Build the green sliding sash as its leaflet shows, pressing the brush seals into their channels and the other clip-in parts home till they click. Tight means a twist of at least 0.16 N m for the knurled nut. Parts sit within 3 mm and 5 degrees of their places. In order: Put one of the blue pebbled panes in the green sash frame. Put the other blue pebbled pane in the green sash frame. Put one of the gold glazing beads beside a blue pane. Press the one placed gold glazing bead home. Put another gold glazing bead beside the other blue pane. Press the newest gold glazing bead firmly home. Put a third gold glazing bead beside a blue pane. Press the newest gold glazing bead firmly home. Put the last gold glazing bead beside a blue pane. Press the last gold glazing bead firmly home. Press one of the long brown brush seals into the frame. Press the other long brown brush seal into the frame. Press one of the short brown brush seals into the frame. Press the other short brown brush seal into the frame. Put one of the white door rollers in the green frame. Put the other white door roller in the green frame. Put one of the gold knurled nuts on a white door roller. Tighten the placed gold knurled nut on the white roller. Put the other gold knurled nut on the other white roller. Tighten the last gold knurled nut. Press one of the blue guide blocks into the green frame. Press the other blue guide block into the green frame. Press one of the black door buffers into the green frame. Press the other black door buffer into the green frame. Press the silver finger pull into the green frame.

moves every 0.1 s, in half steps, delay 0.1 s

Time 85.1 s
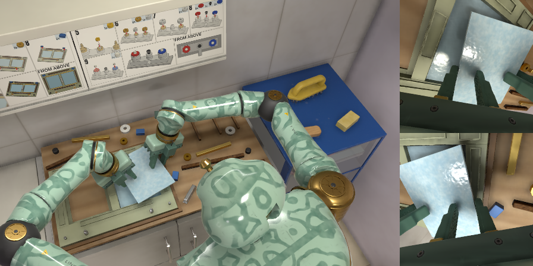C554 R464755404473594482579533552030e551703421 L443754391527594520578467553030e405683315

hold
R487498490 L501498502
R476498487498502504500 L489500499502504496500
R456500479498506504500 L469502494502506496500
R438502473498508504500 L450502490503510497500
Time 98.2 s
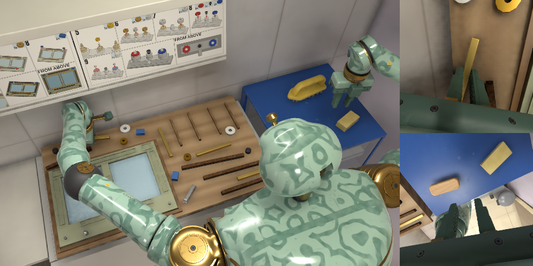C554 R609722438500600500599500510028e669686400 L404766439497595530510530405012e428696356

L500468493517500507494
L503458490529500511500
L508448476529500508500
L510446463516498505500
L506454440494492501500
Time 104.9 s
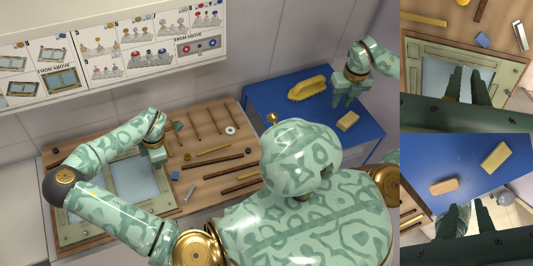C554 R609722438500600500599500510028e669686400 L471750403499600501535502406017e427680351

L639500502
L638500501e575492587
L640500501e585498587
L640500501e596500582
L639502502e601510576
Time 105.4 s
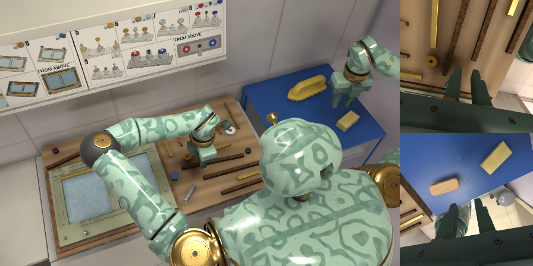C554 R609722438500600500599500510028e669686400 L508750404500600501534501406017e448678374

L639500502
L639502499
L633506500
L599526500
L559542501
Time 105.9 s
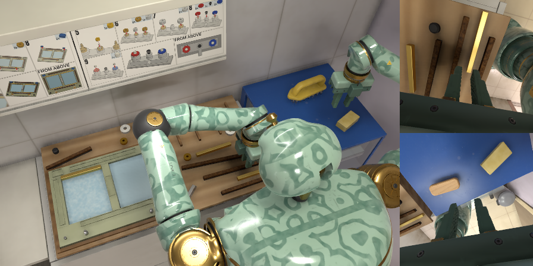C554 R610722438500600500599500510028e669686401 L542752404500600501534501406017e475682388

L527540500
L510528500
L503514500500500500500
L500504500
hold
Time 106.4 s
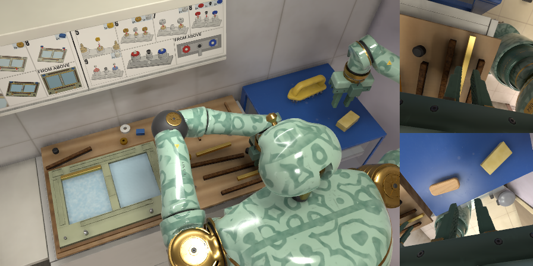C554 R609722438500600500599500510028e669686400 L547759405500600501535501406017e479686389

hold
hold
L500506500
L500514500
L500524500
L497530500
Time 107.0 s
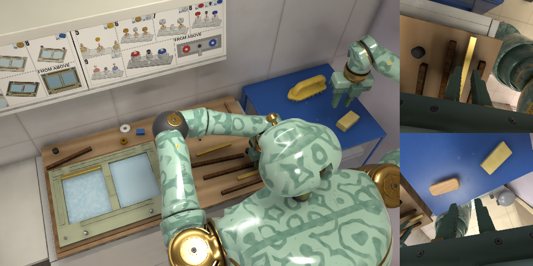C554 R609722438500600500599500510028e669686400 L547762405500600501535501406017e479688389

L498526499
L500518500
hold
hold
hold
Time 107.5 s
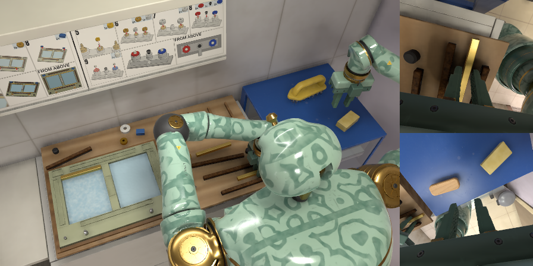C554 R609722438500600500599500510028e669686400 L547767405500600501535501406017e480691390

L498500499500500500483
hold
hold
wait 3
L501490498
L501478498
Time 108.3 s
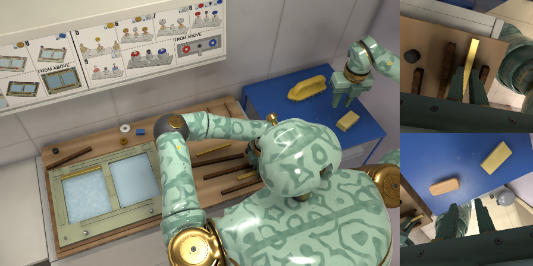C554 R609722438500600500599500510028e669686400 L547766405500600501535501406011e480690390

L500462500
L498450499
L489444495
L474446491
L440460484
